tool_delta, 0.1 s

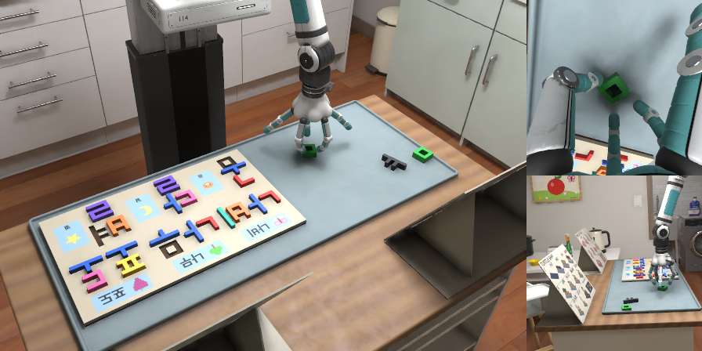R 136 847 1151, 0 100 0, 9 0 -100, 60, tips 0 -38 147, 113 -36 129, 22 31 147, -22 30 147, -113 -36 129. Base. Camera 1698, 1 65 76, 100 -1 0

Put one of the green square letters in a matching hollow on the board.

R500500500500500501499t500499500i500500500m500500500r500500500l500500500 B500500500
